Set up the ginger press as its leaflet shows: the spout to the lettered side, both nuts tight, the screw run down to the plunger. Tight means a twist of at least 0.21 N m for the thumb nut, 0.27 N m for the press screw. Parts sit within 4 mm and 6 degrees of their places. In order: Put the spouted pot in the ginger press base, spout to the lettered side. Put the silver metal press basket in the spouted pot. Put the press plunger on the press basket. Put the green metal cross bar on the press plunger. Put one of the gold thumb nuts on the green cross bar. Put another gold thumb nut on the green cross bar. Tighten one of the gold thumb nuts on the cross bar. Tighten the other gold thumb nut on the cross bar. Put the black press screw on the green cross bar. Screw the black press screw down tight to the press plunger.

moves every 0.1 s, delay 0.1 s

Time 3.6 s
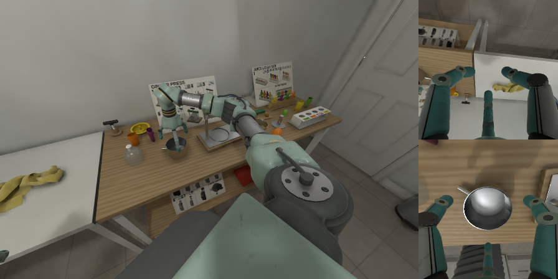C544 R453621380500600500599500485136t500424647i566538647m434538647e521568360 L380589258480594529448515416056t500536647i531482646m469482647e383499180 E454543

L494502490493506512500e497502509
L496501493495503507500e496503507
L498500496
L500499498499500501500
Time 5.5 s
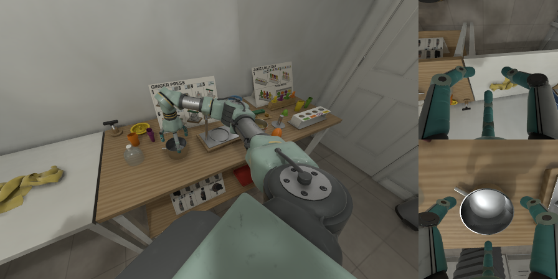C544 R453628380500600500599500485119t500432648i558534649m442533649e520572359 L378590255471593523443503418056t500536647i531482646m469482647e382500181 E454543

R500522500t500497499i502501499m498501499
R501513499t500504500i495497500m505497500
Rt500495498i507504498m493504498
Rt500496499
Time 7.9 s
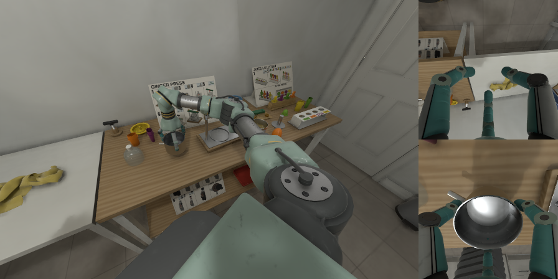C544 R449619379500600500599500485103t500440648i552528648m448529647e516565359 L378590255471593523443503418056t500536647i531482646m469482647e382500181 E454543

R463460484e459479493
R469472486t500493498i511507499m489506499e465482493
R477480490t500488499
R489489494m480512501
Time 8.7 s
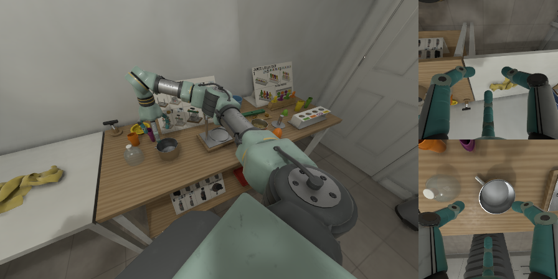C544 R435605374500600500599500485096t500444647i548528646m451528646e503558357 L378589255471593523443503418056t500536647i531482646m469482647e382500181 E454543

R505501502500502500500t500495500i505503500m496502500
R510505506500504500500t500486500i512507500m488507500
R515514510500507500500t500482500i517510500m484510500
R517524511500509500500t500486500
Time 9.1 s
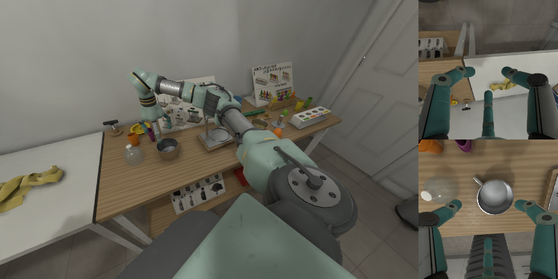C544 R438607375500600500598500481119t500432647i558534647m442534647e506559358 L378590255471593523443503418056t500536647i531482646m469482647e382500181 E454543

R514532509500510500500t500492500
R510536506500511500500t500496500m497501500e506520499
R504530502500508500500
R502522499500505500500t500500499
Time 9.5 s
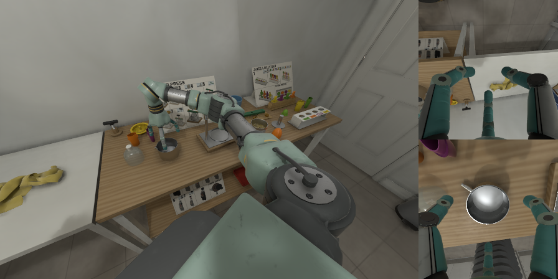C544 R441618378500600500595500469137t500423647i566538647m434538647e509566358 L378590255471593523443503418056t500536647i531482646m469482647e382500181 E454543

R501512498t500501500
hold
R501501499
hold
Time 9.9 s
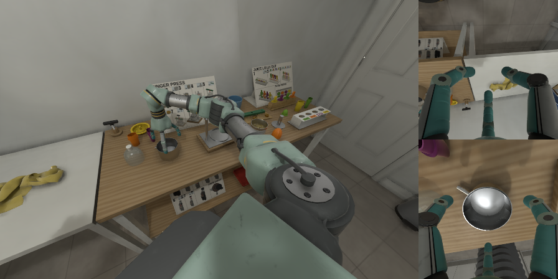C544 R441622378500600500595500468136t500424647i566538647m434538647e509567358 L378590255471593523443503418056t500536647i531482646m469482647e382500181 E454543

hold
hold
R501505499t500503500i497498500m503498500
R501512500t500505501i493495502m508496502
R501521500t500502500i497498500m503499500
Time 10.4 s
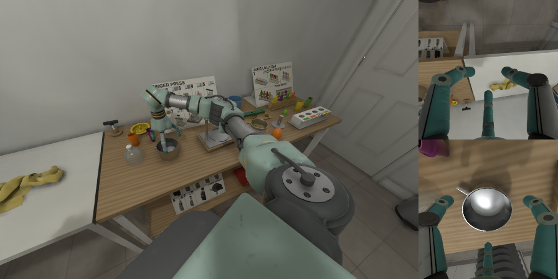C544 R441623378500600500595500468133t500426647i564537647m435537647e509568358 L378590255471593523443503418056t500536647i531482646m469482647e382500181 E454543

R500526500t500505501i492495502m508496502
R501526499t500513502i483491502m517490502
R501521499t500499500i499500500m501499500
R501512499t500496498i507504498m494503498
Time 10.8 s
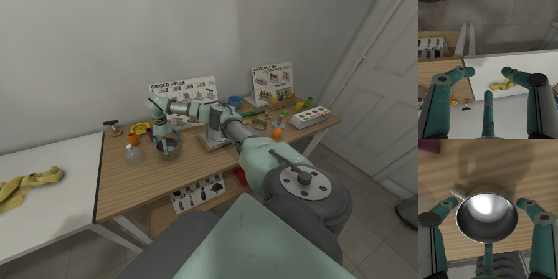C544 R441632378500600499595499468109t500435649i553530649m447531649e508573357 L378590255471593523443503418056t500536647i531482646m469482647e382500181 E454543

Rt500492498i512507497m488507497
Ri507504498m493504498
hold
R501499499
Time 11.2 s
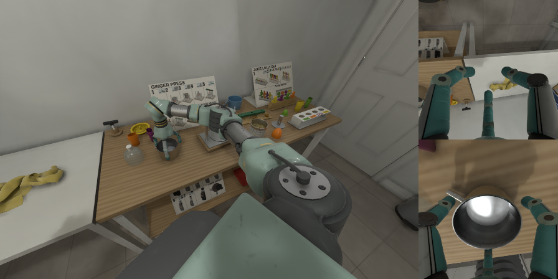C544 R441634378500600500595500468129t500427647i563536646m437536646e508575356 L378590255471593523443503418056t500536647i531482646m469482647e382500181 E454543

Rt500509500i496498500m504498500
Rt500514500i489494500m511494500
Ri489494500m511494500
Ri489494500m511494500
Rt500495501i498498501m502498501
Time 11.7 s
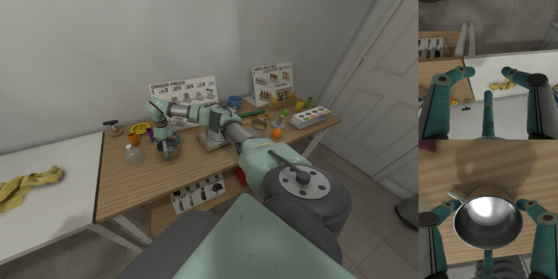C544 R441634378500600500595500468107t500439647i553531646m446531646e508575356 L378590255471593523443503418056t500536647i531482646m469482647e382500181 E454543

Rt500505501i486491501m515491501
Rt500518500i472483498m529483498
Rt500526499i464480495m536480495
hold
Rt500523499i465482494
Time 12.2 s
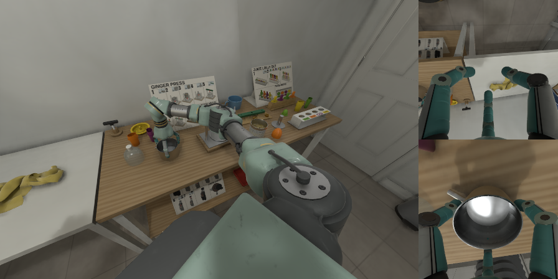C544 R441634378500600500595499468103t500439648i551528647m448529647e508575356 L378590255471593523443503418056t500536647i531482646m469482647e382500181 E454543

hold
R501496499
R501493499
R501489499
R501486499
R501488499
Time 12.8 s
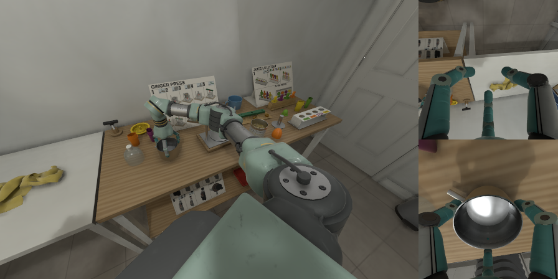C544 R441632378500600500595500468103t500439648i551529647m448529647e509573356 L378590255471593523443503418056t500536647i531482646m469482647e382500181 E454543

R501491499
hold
hold
hold
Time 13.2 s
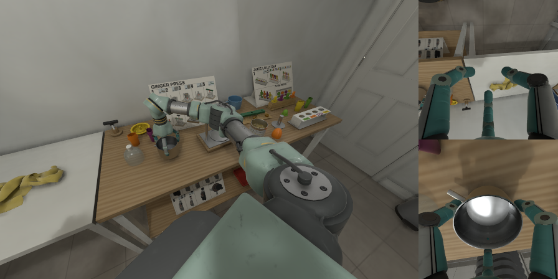C544 R441630378500600500595500468103t500439648i551529647m448529647e509572357 L378590255471593523443503418056t500536647i531482646m469482647e382500181 E454543

R500490498
R500479497
R499463493
R497452488
R493444479
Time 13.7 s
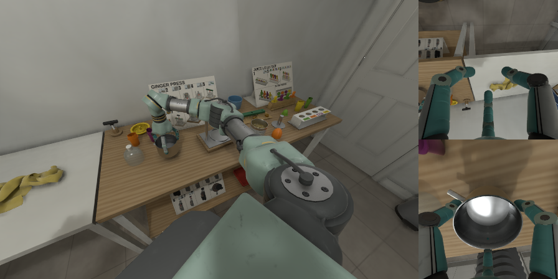C544 R441623377500600500595500468103t500439648i551529647m448529647e509567358 L378590255471593523443503418056t500536647i531482646m469482647e382500181 E454543

R490442471
R488444463e486474498
R486447458500500500500e484474497
R484450454m535483494e480474495
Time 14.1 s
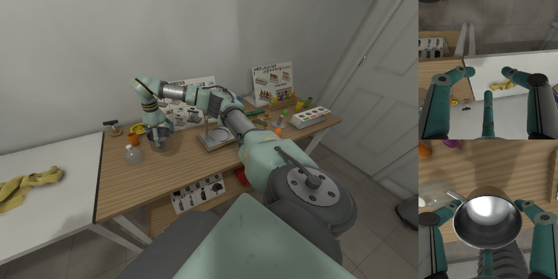C544 R437605367500600500595500468103t500439648i551529647m448529647e506557358 L378590255471593523443503418056t500536647i531482646m469482647e382500181 E454543

R484454452e479470493
R483454450e477468491
R484456450e475471489
R484458451
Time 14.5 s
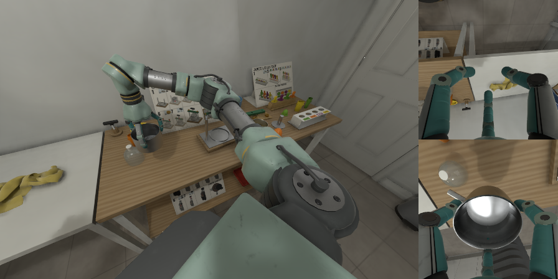C544 R432591353500600500595500468103t500440648i551529647m448529647e501549356 L378590255471593523443503418056t500536647i531482646m469482647e382500181 E454543

R485461455
R488468463e480475487
R492476473e487480490
R497486485e493488494
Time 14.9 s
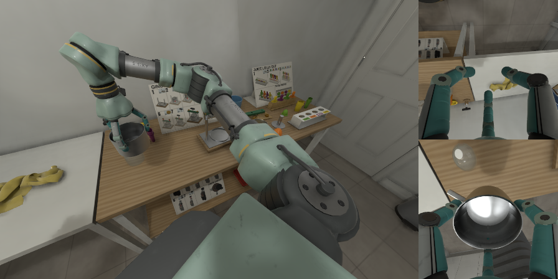C544 R426577337500600500595500468103t500440648i551529647m448529647e492538352 L378590255471593523443503418056t500536647i531482646m469482647e382500182 E454543

Re497495497
hold
hold
hold
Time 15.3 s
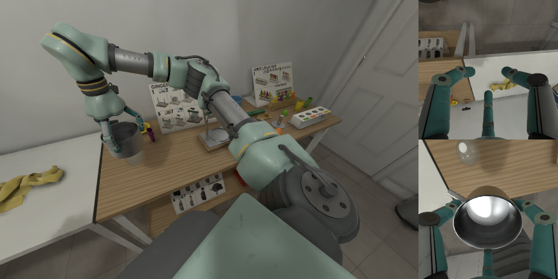C544 R425575334500600500595500468103t500440648i551529647m448529647e491536351 L378590255471593523443503418056t500536647i531482646m469482647e382500181 E454543

hold
hold
B500498499
B502491495
B504480489
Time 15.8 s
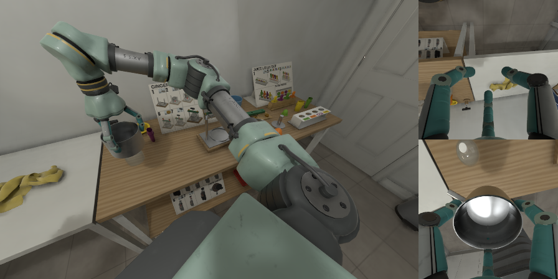C544 R425575334500600500595500468103t500440648i551529647m448529647e492536352 L378590255471593524443503418056t500536647i531482646m469482647e383500183 E454543

B505469482
B507460477
B508451472
B509443468
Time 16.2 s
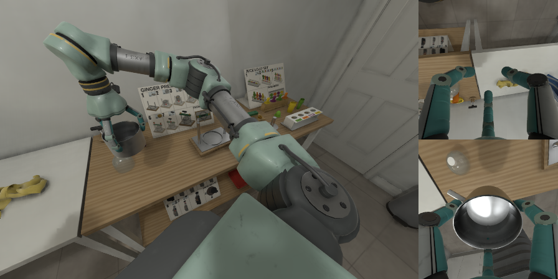C544 R426575336500600500595500468103t500440648i551529647m448529647e496537355 L379590256471593524443503418056t500536647i531482646m469482647e384499188 E454543

B510437464
B510434462
Ri465483494m536483494 B510431461
B510430460
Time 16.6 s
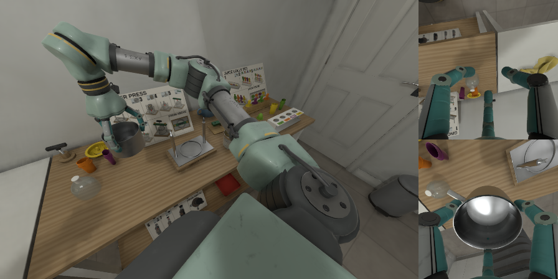C544 R426575334500600500595500468103t500440648i551529647m448529647e495536354 L378590255471593523443503418056t500536647i531482646m469482647e384499186 E454543

B511431461
B510434462
B510438465
B509444468
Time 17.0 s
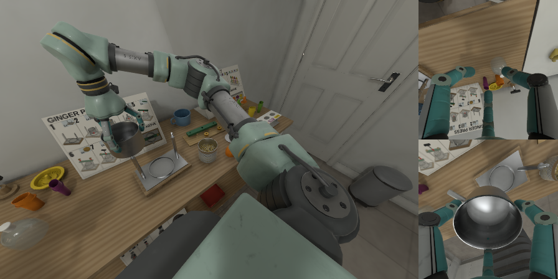C544 R425575334500600500595500468103t500440648i551529647m449529647e494536353 L378589255471593523443503418056t500536647i531482646m469482647e383499184 E454543

B508451472
R499497496 B506460477
R499497496501500500500 B505470483
B504481489
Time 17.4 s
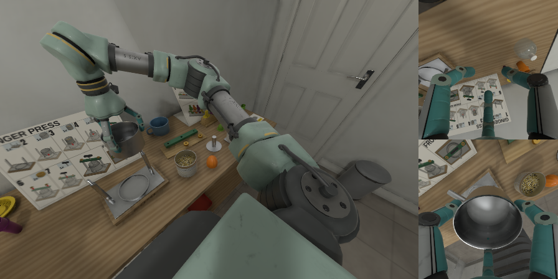C544 R425575334500600499595500468103t500440648i551529647m449529647e491536350 L378589254471593523443502418056t500536647i531482646m469482647e382500181 E454543

hold
hold
hold
hold
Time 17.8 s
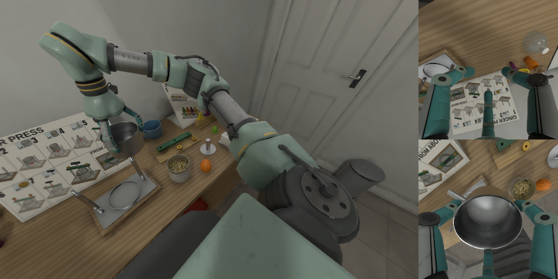C544 R425575334500600500595500468103t500440648i551529647m449529647e490536349 L378589254471593523443503418056t500536647i531482646m469482647e381500179 E454543

R503498501
hold
hold
hold
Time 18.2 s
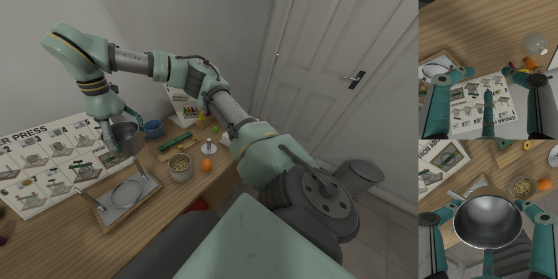C544 R425575334500600500595500468103t500440648i551529647m449529647e491536351 L378589255471593523443503418056t500536647i531482646m469482647e382500181 E454543

hold
hold
E507500
E530500
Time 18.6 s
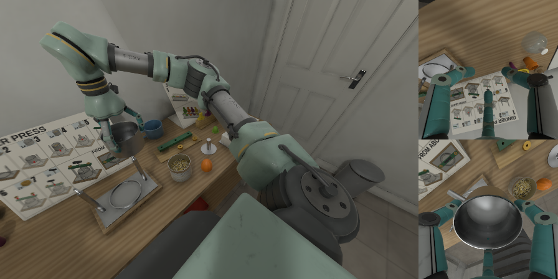C544 R425575334500600500595500468103t500440648i551529647m449529647e491536351 L378590255471593523443503418056t500536647i531482646m469482647e382500181 E454543

Ri464484494 E561500
E590500
E602500
E592500
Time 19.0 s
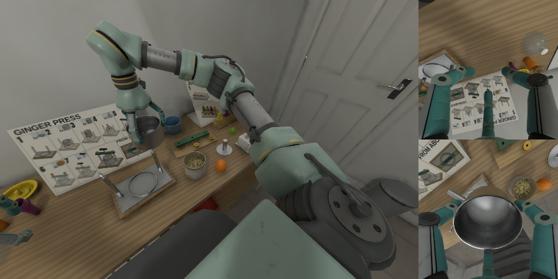C544 R447575346500600500587500450103t500440648i551529647m448529647e514536349 L385589277476593529428503430056t500536647i531482646m469482647e375500204 E465543

E563500
hold
hold
hold
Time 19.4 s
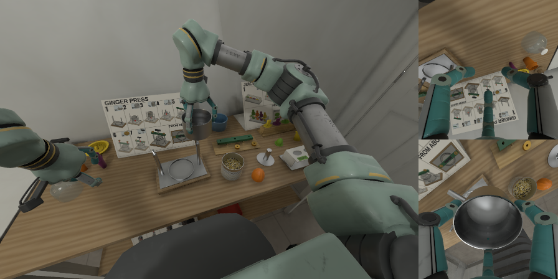C544 R487575355500600500566500425103t500440648i551529647m448529647e552536337 L407589310486593535410503457056t500536647i531482646m469482647e374500244 E484543

hold
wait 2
R499497498500496500500
R497496498500491500500
R495494497500487500500
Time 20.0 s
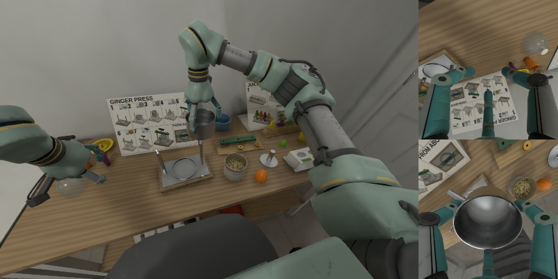C544 R488574355500600500567500426103t500440648i551529647m448529647e552536337 L407589311487593535409503458056t500536647i531482646m469482647e374500245 E484543

R493493496500484500500
R492492495500481500500
R491492495500479500500
R491492495500478500500
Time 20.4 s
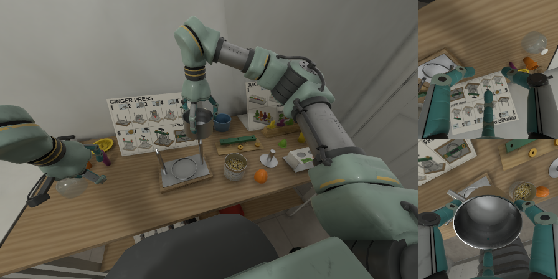C544 R485573354500600500580500441103t500440648i551529647m448529647e550533336 L407589311487593535409503458056t500536647i531482646m469482647e374500245 E484543

R490492495500477500500
R490492495500477501500
R490491495500477501500t500523499m536484494
R491491495500477501500
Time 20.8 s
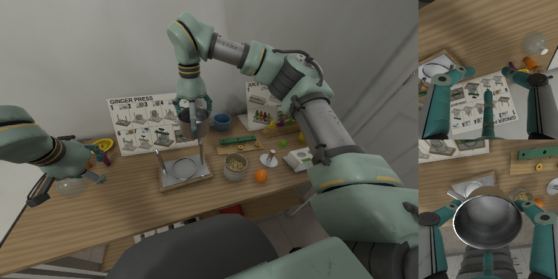C544 R481571353500600500594500465103t500440648i551529647m448529647e547529335 L407589311487593535409503458056t500536647i531482646m469482647e374500245 E484543

R491491495500477500500
R490491495501477500500
R490492495501477500500
R490493495500477500500
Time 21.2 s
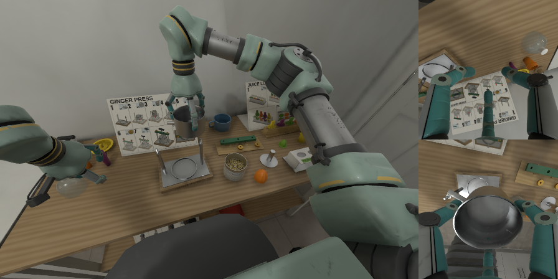C544 R478569352500600500599500488103t500440648i551529647m449530647e544527335 L407589311487593535409503458056t500536647i531482646m469482647e374500245 E484543

R490494495500477500500e487497498
R490495495500478500500
R490498495500478500500
R490500495500477500500
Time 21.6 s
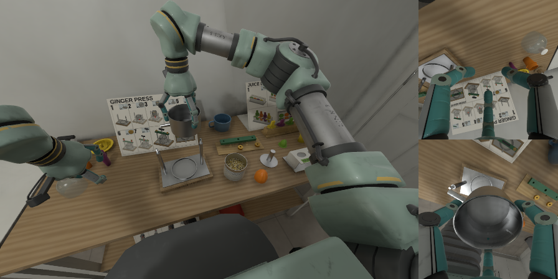C544 R474567351500600500598500519103t500440648i551529647m449530647e539524334 L407589311487593535409503458056t500536647i531482646m469482647e374499245 E484543

R491503495500477500500
R492505495500477501500
R493507496500477501500
R494508496500477501500
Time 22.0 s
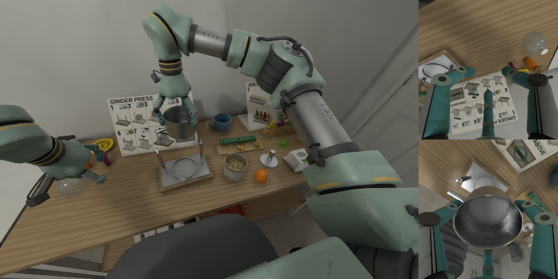C544 R470568350500600500591500542103t500440648i551529647m449530647e537524333 L407589311487593535409503458056t500536647i531482646m469482647e374499245 E484543

R496509497500477500500
R497510497500477500500
R498510497500477500500
R498510497500477500500
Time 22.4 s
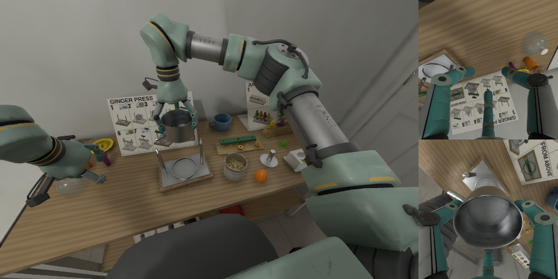C544 R468572349500600500576500565103t500440648i551529647m449530647e536525334 L407589311487593535409503458056t500536647i531482646m469482647e374499245 E484543

R498510498500478500500
R499511498500478500500
R499511498500477500500
R500511498500477500500e497511503
